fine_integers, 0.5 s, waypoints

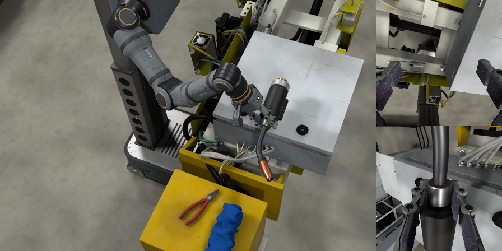R 660 -380 164, 54 6 -84, -84 -4 -54, 30. L 663 149 254, 6 -11 -99, 27 -95 12, 106. Camera 874 -1165 1454, -29 45 -85, 91 41 -9
66035,-38043,16419,-19286,18288,-5136,2955,66349,14920,25360,29972,4253,694,10600

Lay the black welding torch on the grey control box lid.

71526,-17537,15448,-20825,19131,-2849,0,66357,15031,25404,29973,4241,678,10600
